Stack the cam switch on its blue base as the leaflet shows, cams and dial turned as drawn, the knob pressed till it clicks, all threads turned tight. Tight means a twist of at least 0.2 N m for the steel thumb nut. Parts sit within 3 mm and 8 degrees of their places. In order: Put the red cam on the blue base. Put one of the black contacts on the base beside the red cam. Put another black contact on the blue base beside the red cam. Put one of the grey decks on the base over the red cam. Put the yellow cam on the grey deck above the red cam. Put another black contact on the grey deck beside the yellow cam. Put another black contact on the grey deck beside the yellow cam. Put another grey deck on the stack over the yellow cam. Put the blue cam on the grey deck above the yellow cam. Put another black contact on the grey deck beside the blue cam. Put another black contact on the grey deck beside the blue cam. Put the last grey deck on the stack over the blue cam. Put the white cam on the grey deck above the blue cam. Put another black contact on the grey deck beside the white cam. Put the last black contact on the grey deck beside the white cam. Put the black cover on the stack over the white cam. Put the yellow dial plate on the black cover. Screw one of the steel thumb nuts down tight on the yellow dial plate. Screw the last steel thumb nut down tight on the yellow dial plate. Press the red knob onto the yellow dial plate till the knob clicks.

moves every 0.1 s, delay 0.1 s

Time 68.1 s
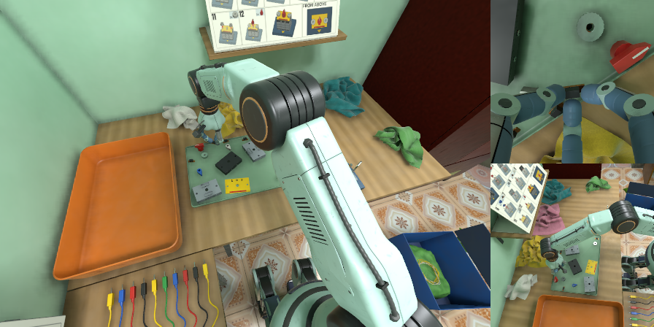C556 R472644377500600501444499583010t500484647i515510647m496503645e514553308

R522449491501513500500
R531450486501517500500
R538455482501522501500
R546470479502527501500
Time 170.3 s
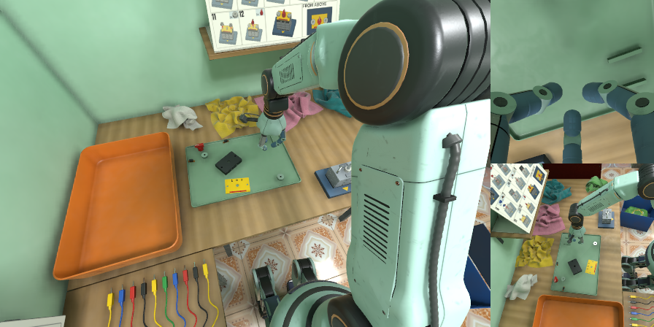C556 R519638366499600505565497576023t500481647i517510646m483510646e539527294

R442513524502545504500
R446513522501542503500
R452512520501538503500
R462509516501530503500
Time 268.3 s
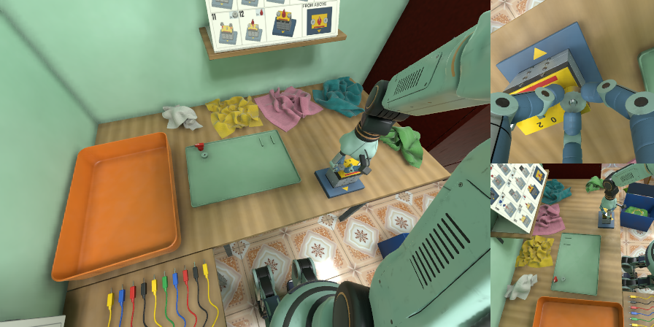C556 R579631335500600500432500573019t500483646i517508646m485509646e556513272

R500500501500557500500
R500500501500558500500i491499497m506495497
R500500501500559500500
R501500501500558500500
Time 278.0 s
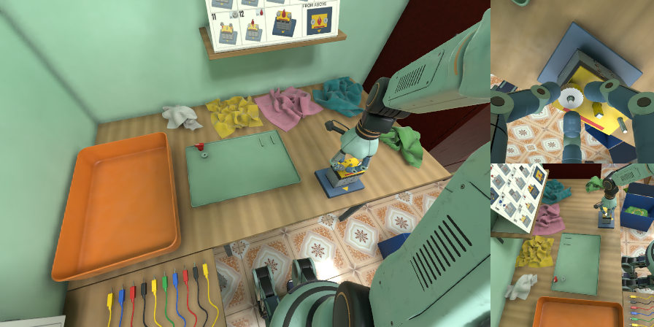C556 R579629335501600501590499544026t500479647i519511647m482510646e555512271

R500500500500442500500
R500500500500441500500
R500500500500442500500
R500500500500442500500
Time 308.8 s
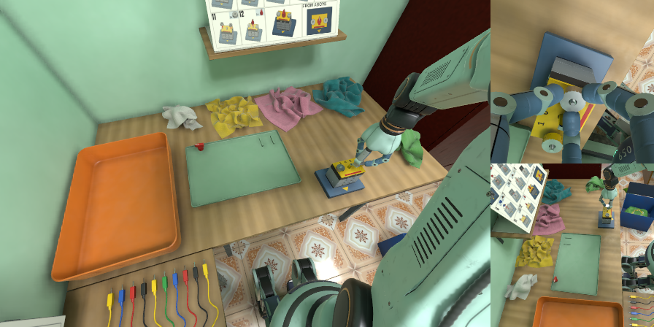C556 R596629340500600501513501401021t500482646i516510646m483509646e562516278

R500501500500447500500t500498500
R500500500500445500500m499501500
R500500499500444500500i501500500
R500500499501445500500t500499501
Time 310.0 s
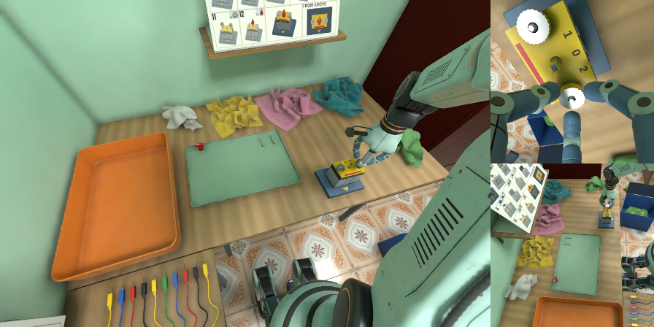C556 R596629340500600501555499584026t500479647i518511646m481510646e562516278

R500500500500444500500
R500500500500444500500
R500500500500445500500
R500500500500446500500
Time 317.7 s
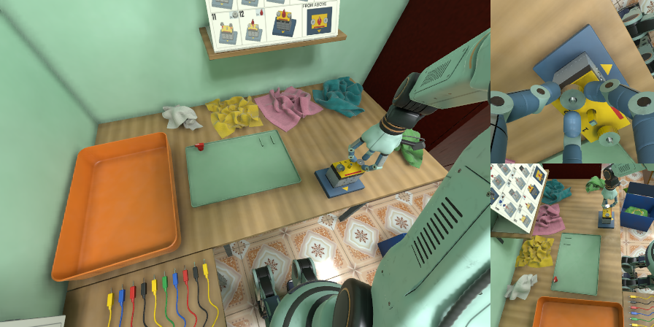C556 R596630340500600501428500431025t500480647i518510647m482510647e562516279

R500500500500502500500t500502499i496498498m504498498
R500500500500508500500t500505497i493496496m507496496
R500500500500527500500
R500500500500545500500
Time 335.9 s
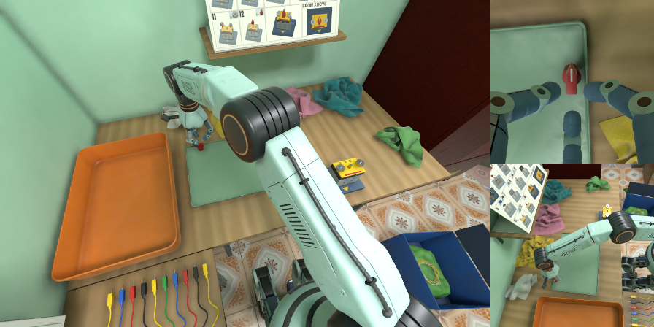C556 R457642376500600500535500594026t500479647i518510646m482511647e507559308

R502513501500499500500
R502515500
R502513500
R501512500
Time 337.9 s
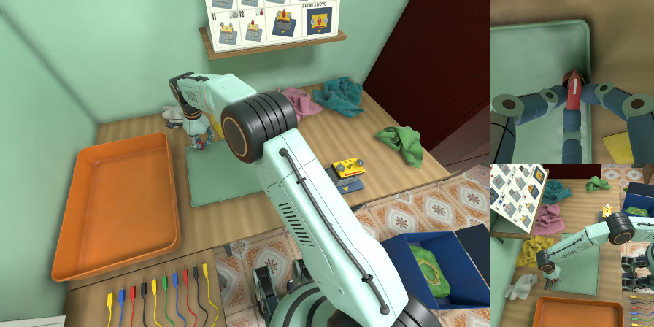C556 R458650376500600500534500594013t500487647i514508647m488507647e506562309

hold
R500499500
R500492500
R501484500
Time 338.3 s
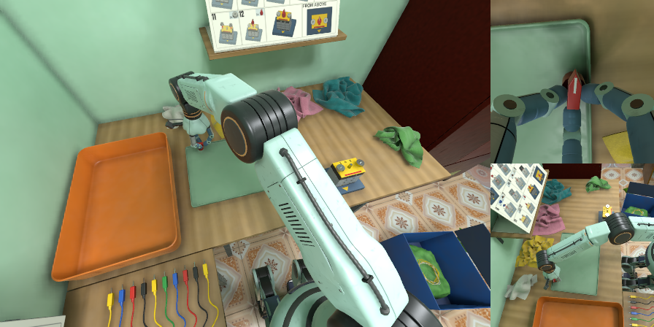C556 R458650376500600500534500594012t500487647i514508647m489506646e506562309

R508479497500502500500
R518478494499506500500
R534482490499512500500
R548487486500516500500
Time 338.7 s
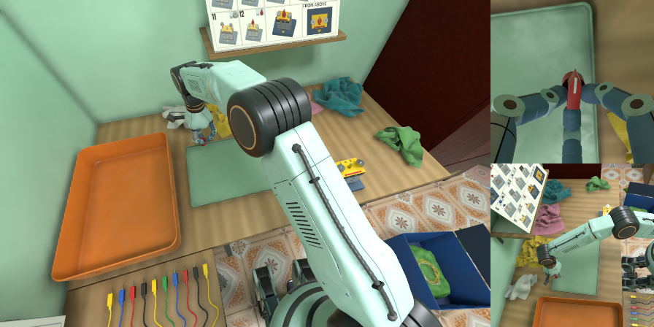C556 R463641374500600500540500592012t500487647i514508647m489506646e510555307

R555489483500518500500
R556489482500519499500
R558489482499519499500
R558489482499519499500
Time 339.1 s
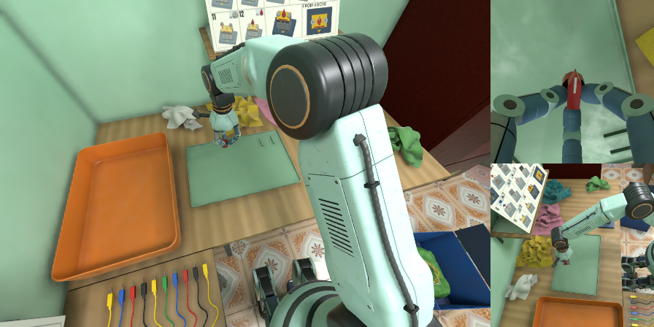C556 R487636367499600501564500577012t500487647i514508647m489506646e523537300

R557490482500520499500
R557490483500519499500
R557489483499519499500
R558489482499519500500
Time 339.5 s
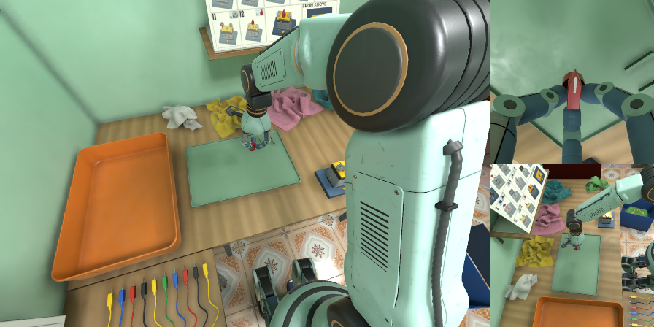C556 R513632359500600501583500556012t500487647i514508647m489506646e536524290

R558490482499519500500
R557490483499519499500
R556490484500519499500
R556490483500519499500
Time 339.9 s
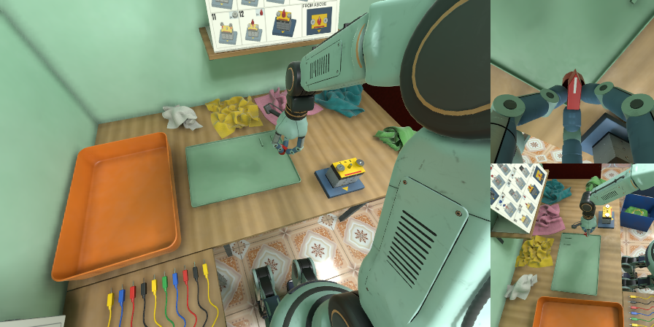C556 R538627351499600501596501529012t500487647i514508647m489506646e546517280

R557489482499519499500
R558489483499519499500
R558490484499519499500
R557490483499519499500
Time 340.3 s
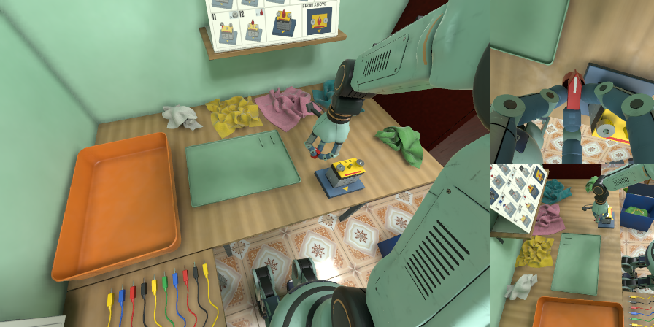C556 R563623343499600501600501500012t500487647i514508647m489506646e552513272

R552490484500518499500
R547493487500515499500
R532501492499510499500
R518508496499506499500
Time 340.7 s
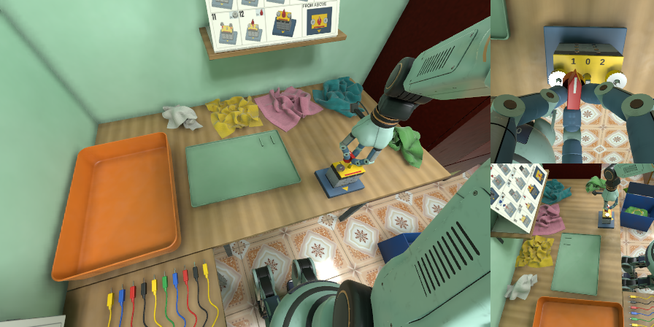C556 R584620336499600501597501475012t500487647i514508647m489506646e555511268

R508507499
R502502500
hold
R500500500500500499500
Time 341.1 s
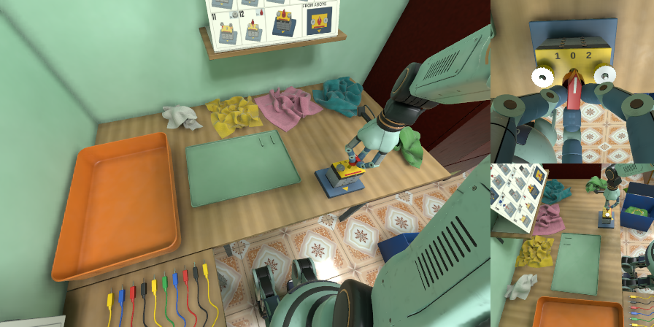C556 R588622335499600500596501472012t500487647i514508647m489506646e557512269

hold
hold
R500501500503497499500
R500503499506494498500
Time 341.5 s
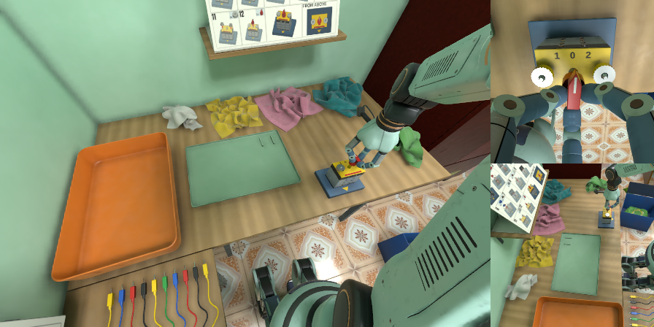C556 R588622335500600501596500472012t500487647i514508647m489506646e557512269

R500504498505495498500
R500504499503496499500
R500505500502498499500
R500505500
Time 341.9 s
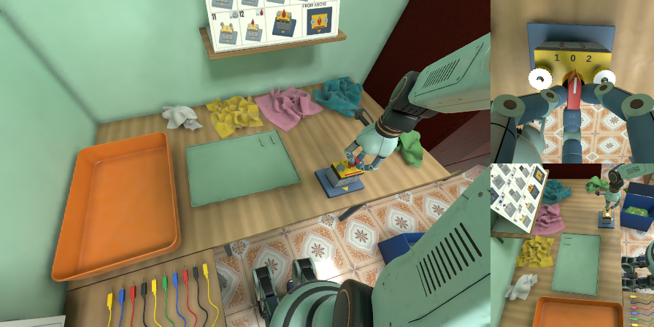C556 R588624335502600507598499479012t500487647i514508647m489506646e556511267

R500504500
hold
hold
hold
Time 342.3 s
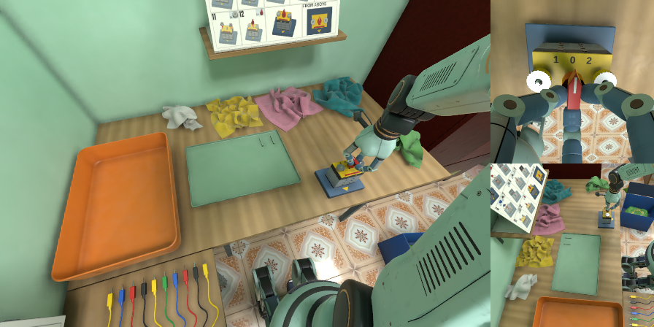C556 R588625335503600508598499479012t500487647i514508647m489506646e556511267

R500503500t500505497i493496496m504497498
R500507500t500508496i490494494m508495496
R500507500t500509496
R500506500
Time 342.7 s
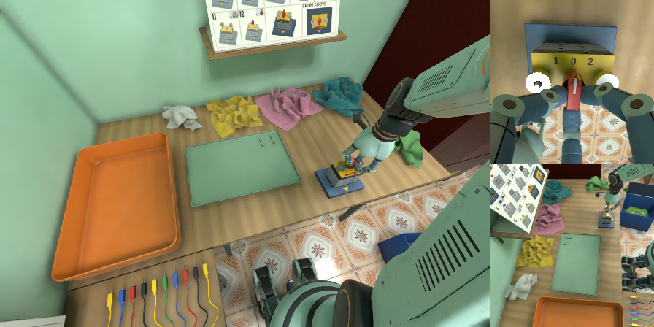C556 R588627335503600508598499479011t500487647i513508646m489505646e556511268

R501506500i492494496
R501507500m508496496
R501509500t500510495i490492495m509495495
R501510500t500511494i489492494m511495494
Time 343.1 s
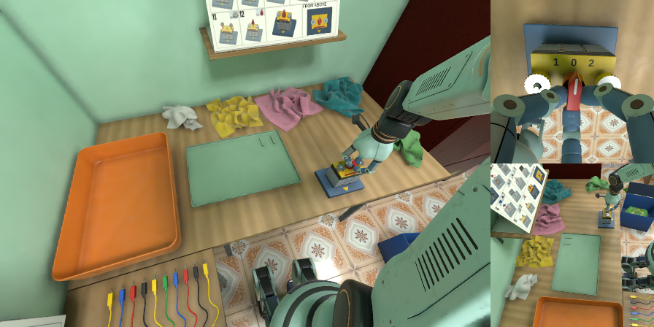C556 R588628335503600509598499479010t500487647i513508645m490505646e557511269

R501510500i488492493m512494493
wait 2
R501505500
R501502500499500500500
R501499500
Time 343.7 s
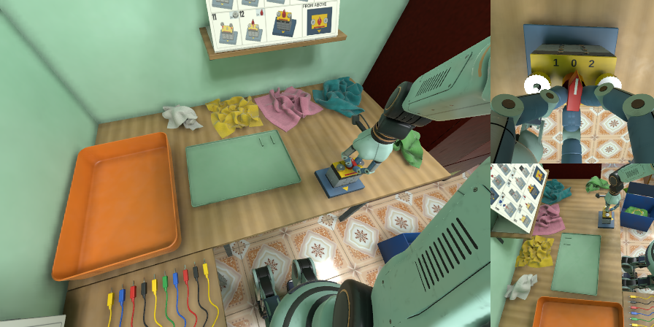C556 R588628335503600509598499479010t500487646i513508645m490505645e557511269

R500497500
R500497501t500510496i490494495m509496495
Rt500511495i488493494m511495494
Ri487492493
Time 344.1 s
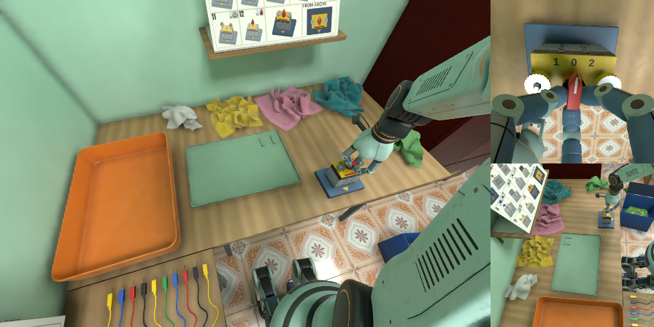C556 R588628335502600508598499479010t500487647i513508646m490505645e556511269

Rm512494493
Rt500508496i491493495m509495495
Rt500503499i497498499m503498499
R501499501t500499500i501501500m499501500
Rt500497500i503502500m497502500
R500499500t500495500i505503500m496503500
R500491500t500492499i506503500m493505500
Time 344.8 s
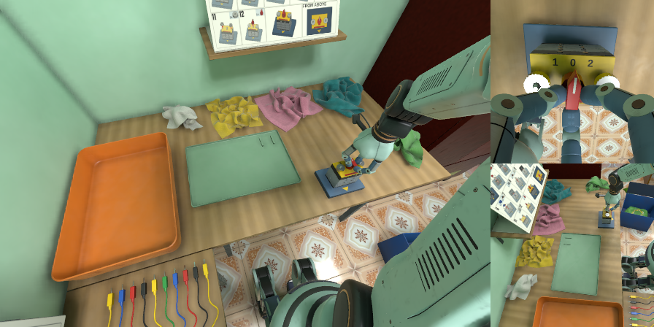C556 R588628335503600508598499479015t500485647i514510646m487506646e556511269

R499482500t500494500i503501501
R499476502m496503501
R498473505i501499500
R497470511
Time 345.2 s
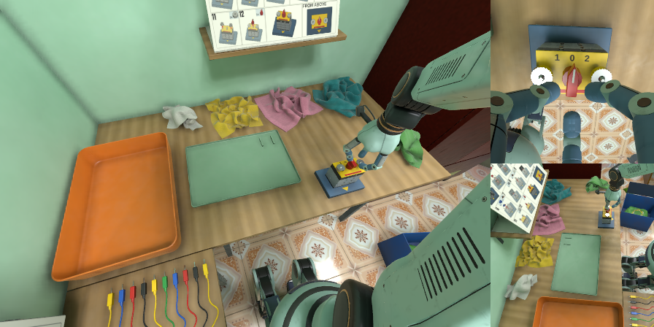C556 R587619336503600508598499479027t500478647i518511647m481511646e555510265

R495469515
R494470518
R494470519
R495475517
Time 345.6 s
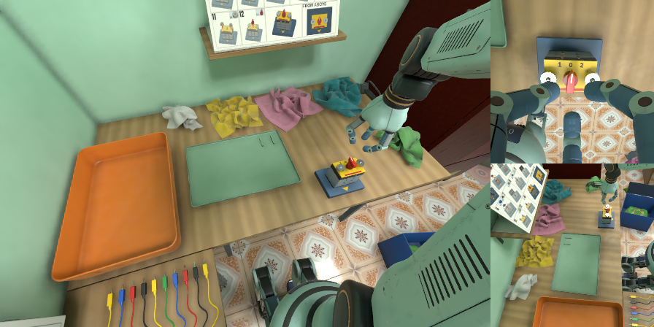C556 R585605342503600508598499479028t500478647i519511646m481511647e554510263

R496483512
R498491506
hold
R500500500
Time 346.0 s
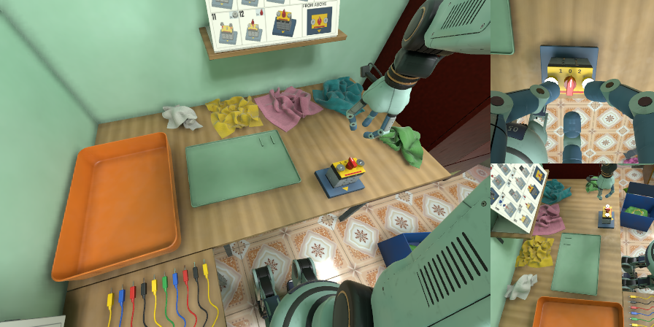C556 R584599347503600508598499479028t500478647i519511646m481511647e554510264

hold
hold
hold
hold
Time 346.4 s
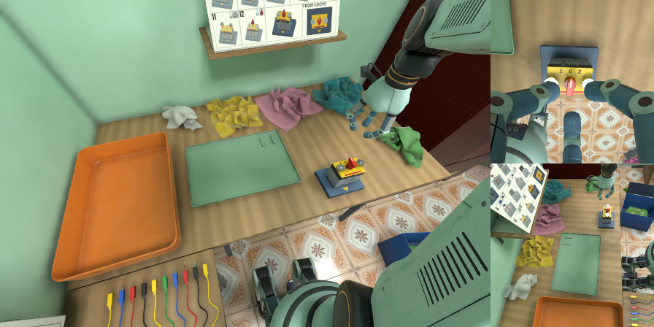C556 R584599347503600508598499479028t500478647i519511646m481511647e554510264

hold
hold
hold
hold
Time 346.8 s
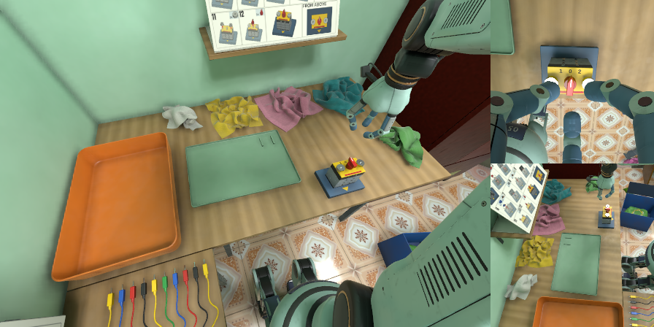C556 R584599347503600508598499479028t500478647i519511646m481511647e554510264

done
